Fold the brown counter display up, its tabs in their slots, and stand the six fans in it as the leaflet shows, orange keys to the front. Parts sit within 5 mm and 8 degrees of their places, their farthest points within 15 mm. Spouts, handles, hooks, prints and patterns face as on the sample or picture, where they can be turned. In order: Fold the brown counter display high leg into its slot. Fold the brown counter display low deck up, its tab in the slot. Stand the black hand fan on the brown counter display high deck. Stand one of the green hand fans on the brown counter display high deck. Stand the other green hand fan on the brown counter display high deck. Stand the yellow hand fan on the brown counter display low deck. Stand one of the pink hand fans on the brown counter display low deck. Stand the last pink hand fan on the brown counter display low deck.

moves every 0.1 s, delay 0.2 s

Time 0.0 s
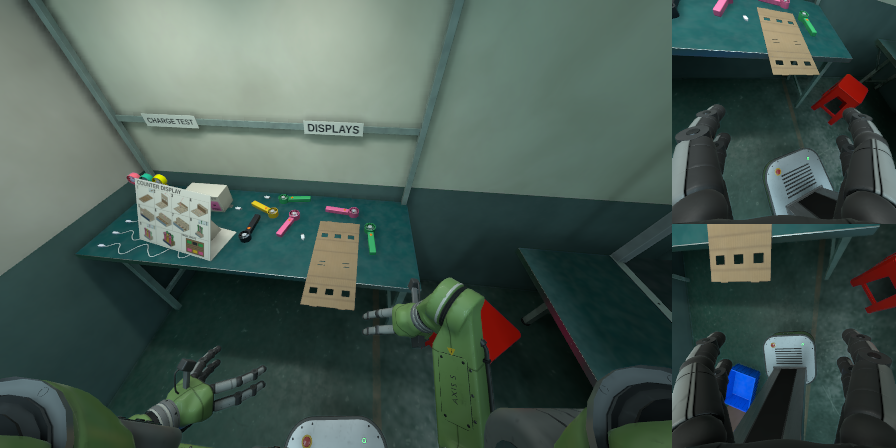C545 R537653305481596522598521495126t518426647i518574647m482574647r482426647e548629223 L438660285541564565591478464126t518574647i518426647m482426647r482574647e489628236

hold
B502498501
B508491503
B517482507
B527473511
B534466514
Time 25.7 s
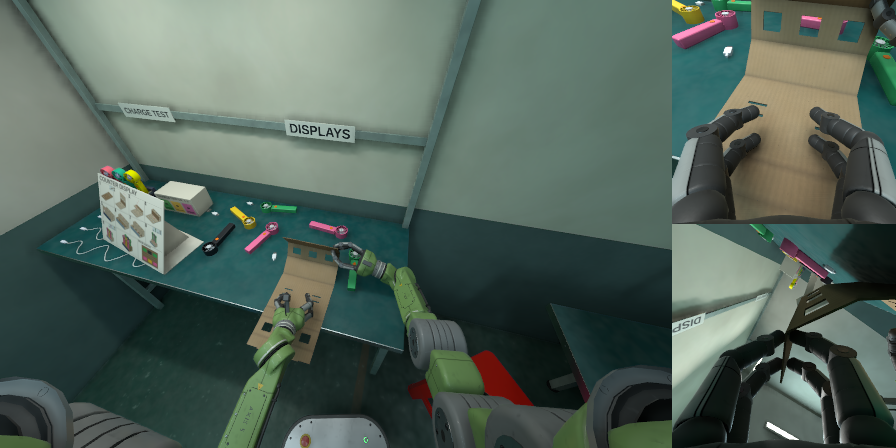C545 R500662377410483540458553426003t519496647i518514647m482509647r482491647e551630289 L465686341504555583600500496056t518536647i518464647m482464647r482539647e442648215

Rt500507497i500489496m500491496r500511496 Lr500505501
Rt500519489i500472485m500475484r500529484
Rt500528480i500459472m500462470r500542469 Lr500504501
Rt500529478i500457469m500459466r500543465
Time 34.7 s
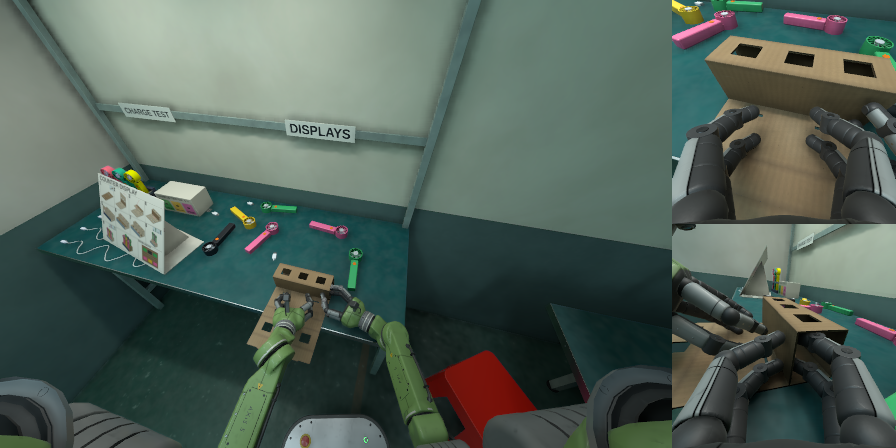C544 R490684344417505556555487582013t519490644i518519647m482514646r482488645e548648240 L465686341504555583600500495056t518536647i518464647m482464646r482535646e442648215

Ri500498500
Ri500498500
R503504500499502501500
R510509498499504502500i500499500 Lr500503501
R516511497499503502500 L497511497t500495500i500505500m500503501r500496501
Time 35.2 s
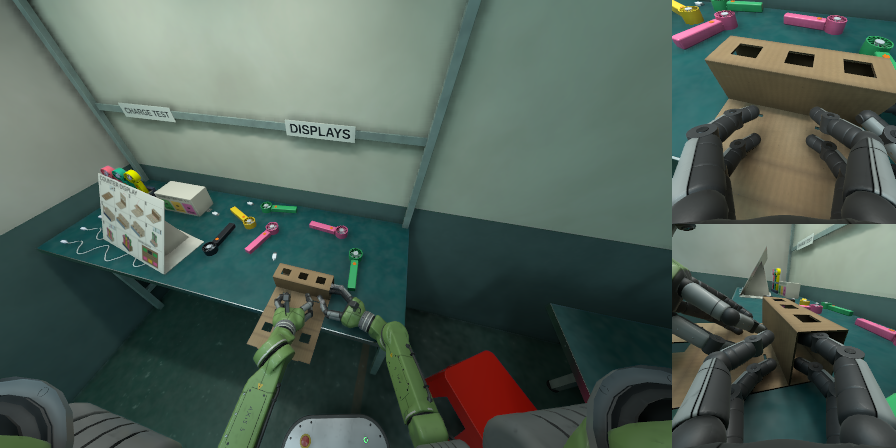C544 R490684345418505556555487582021t519482646i518519647m482518647r482483646e548649240 L465686341504555583600500495056t518536647i518464647m482464646r482535646e442648215

R521510495 L497501496m500504500r500495500
R501501502500500500500 L502501502500500500500t500495500m500504500r500495500
Lr500495499
Lt500496499i500506499m500506499r500496499
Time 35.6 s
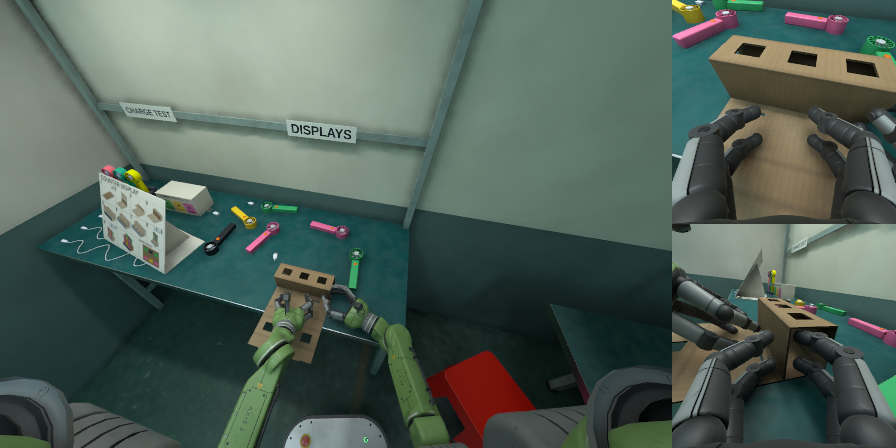C544 R494684345419503559558487580020t519482647i518518646m482518647r482483646e549649240 L465686340504556582600500495048t518532647i518468647m482467647r482534647e443648215

L501501502t500496499i500506499m500507499r500495499
hold
R501501501499500500500 Lt500502501i500497501m500499501r500501501
R503501500496500500500 L501494500499500500500t500503501m500497501
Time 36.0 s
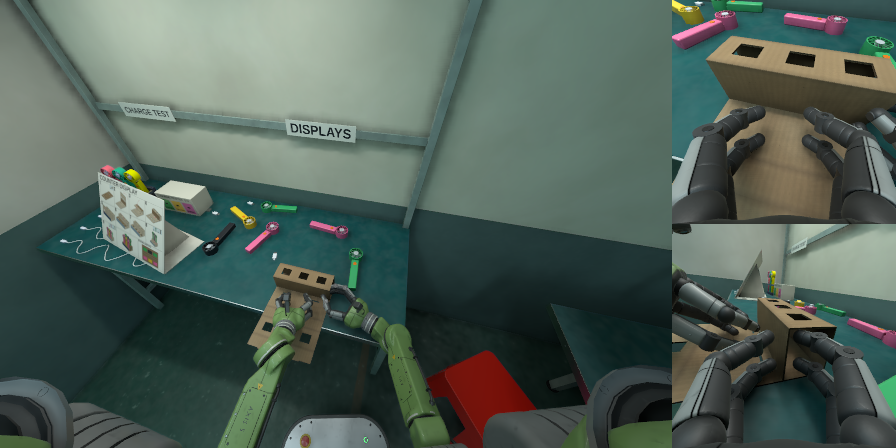C545 R493684345419503559558486580020t519482647i518518646m482518647r482483646e549649239 L466685341504555583600500495038t518528646i518473646m482472646r482529646e443648215

R506499499492500499500 L500485500m500496501
R509498497490500498500 L501475500498500500500i500498500
R511498496490500498500 L501470500497499500500m500499500
R514497495493500499500 L506467505494498500500
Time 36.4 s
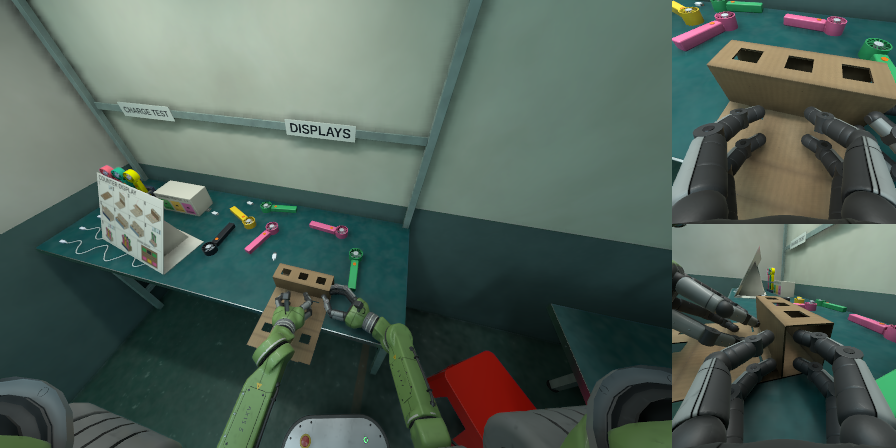C545 R494684344419508559558492581020t519482647i518518646m482518647r482483646e548648236 L465682341504556583600500495044t518530647i518470647m482470647r482530647e442648214

R518497495 L510468512492497500500
R515496489502499498500 L516473518490496500500
R509494482507498495500 L521480521490496500500
R499490470512496491500 L524488520492495500500
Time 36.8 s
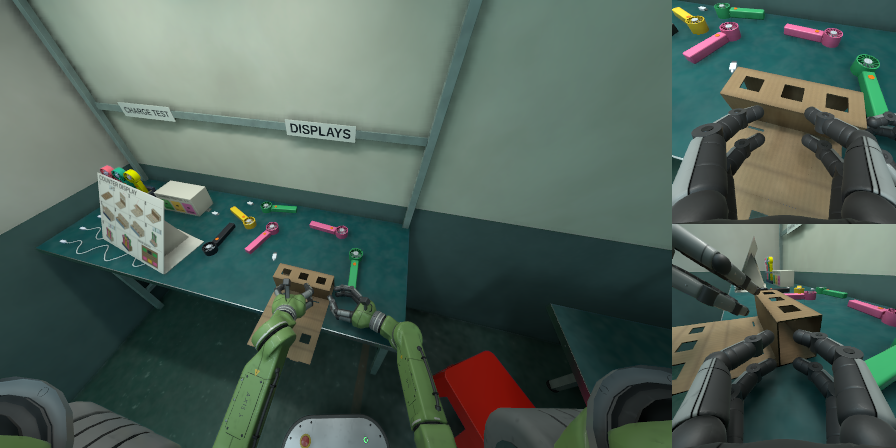C545 R501683342420514558558498581020t519482647i518518646m482518647r482483646e548646233 L468669344502563577600500498045t518530647i518469647m482469647r482530647e445651228

R491487459518495488500 L525495518494495500500
R486487453521493486500 L525501516495495500500
R485489452521493486500 L525503515495495500500
R485498454521493486500 L520505512496496500500
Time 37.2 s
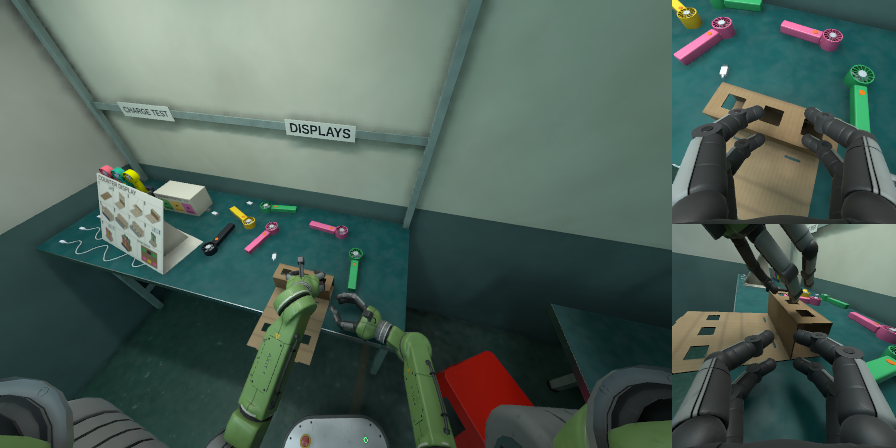C545 R500679328419515556551474582020t519482647i518518646m482518647r482483646e547643218 L478665352496571570600500506045t518530647i518469647m482469647r482530647e452651245

R485509455521493487500 L514507509498498500500
R485517456520493487500 L507510504499499500500
R486521456519493487500 L502511501
R486522459519494488500 L500510499
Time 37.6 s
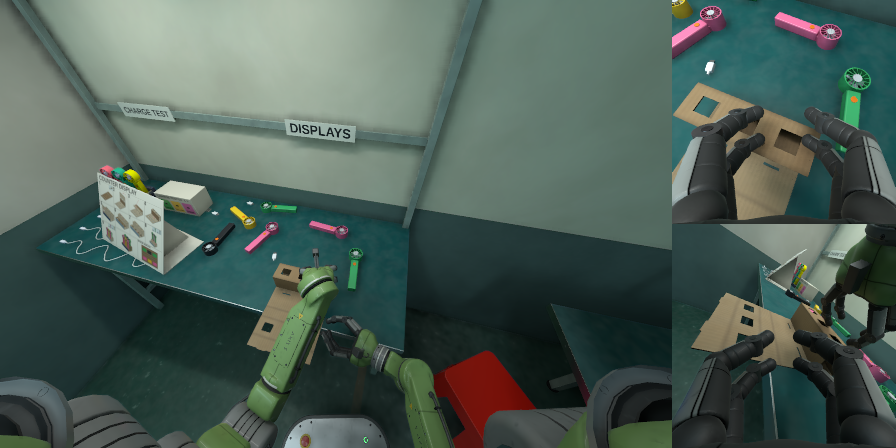C545 R493679310417516553535442573020t519482647i518518646m482518647r482483646e551639204 L486668357493574566599500510045t518530647i518469647m482469647r482530647e456650252

R488520464517495489500 L499514499m500501500
R492514477511496492500 L499516499r500502500
L498518499
R499502501 L498519499m500502501r500503501
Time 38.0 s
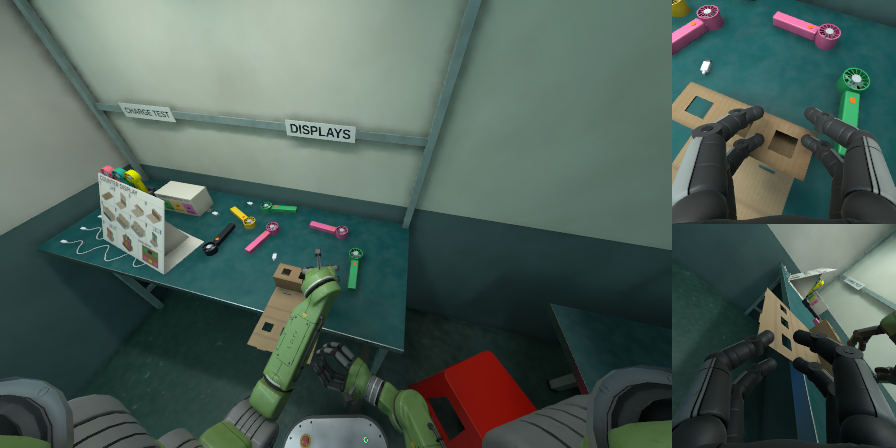C544 R488688294415518550518421558020t519482647i518518646m482518647r482483646e562637200 L486668358493573567599500511045t518530647i518469647m482468646r482529646e456650253

Lm500503501
Lr500503502
hold
Lm500504502r500504502
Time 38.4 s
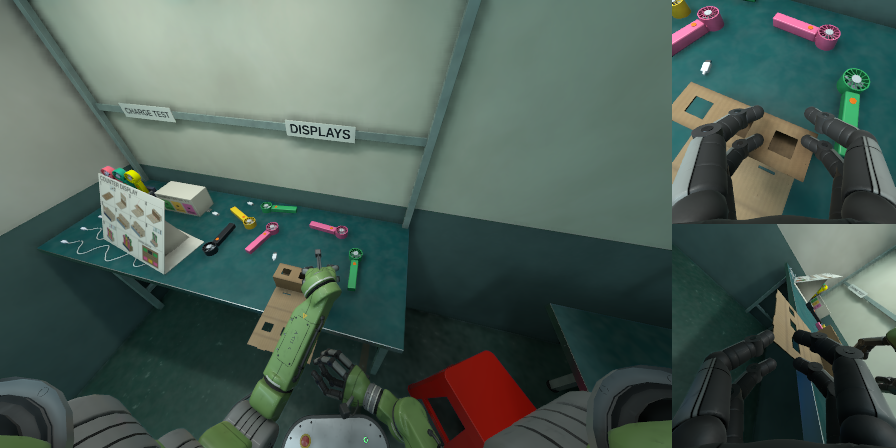C544 R488689293415518550516419557020t519482647i518518646m482518647r482483646e562637201 L486669358492573568599500511045t518530647i518469647m482468646r482529645e456650253

hold
R500500502
R500499503 Lm500504502r500504503
hold
Lr500505503
Lm500504501r500505502
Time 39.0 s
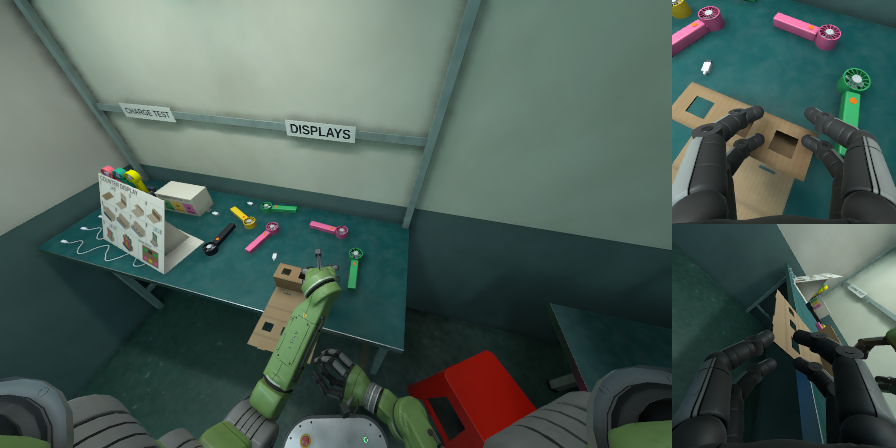C544 R488688294415518550516419557020t519482647i518518646m482518647r482483646e562637201 L486668358492573568599500511045t518530647i518469647m482469647r482529647e456650254

hold
R498502503 Lm500505501r500506502
R495504504
R492505505500501500500
R491504505 Lm500505500
R489503505 Lr500506501
